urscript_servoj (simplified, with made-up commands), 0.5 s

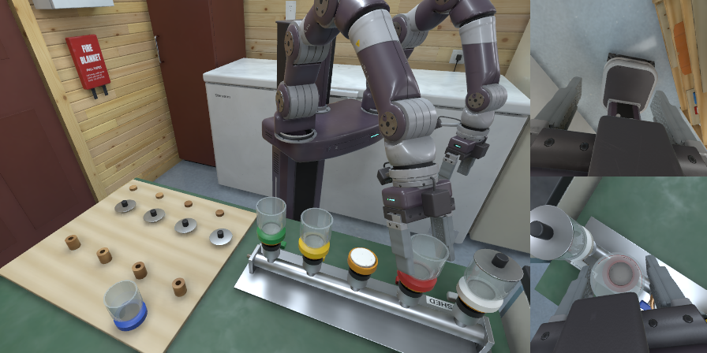R joints 12 16 29 88 0 17 0, 563 -297 176, 49 -11 -87, -21 -98 0, 70. L joints -9 15 26 109 0 29 10, 392 134 95, 0 0 -100, 0 -100 0, 94. Torso joints 665. Base. Camera 695 -672 537, -72 42 -54, 51 86 -2
right: servoj([0.2119, 0.2711, 0.5108, 1.5336, -0.0024, 0.3028, -0.0038])
right: rq_move(65)
left: servoj([-0.1647, 0.2639, 0.4556, 1.9097, -0.0021, 0.5129, 0.1665])
left: rq_move(0)
set_torso([0.665])
set_base([0.000, 0.000, 0.0000])

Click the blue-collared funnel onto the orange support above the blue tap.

right: servoj([0.2272, 0.2087, 0.4460, 1.5254, 0.0017, 0.4384, -0.0091])
set_base([0.000, 0.000, 0.0002])
